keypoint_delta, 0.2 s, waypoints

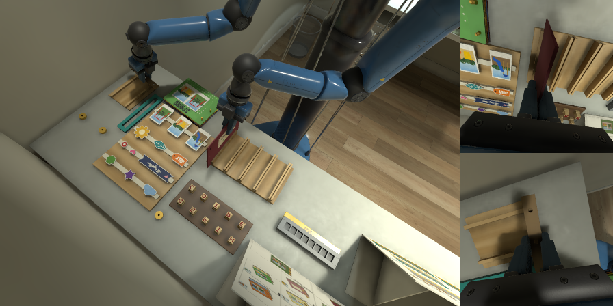R -285 735 711, -19 97 16, 67 1 75, 21. L 44 662 429, -15 96 -23, 84 0 -55, 7. Base. Camera 788, 7 89 46, 100 -8 0

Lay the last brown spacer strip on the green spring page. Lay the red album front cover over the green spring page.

R534490475523500529501500491 L499500499497500505507500498 B500500500
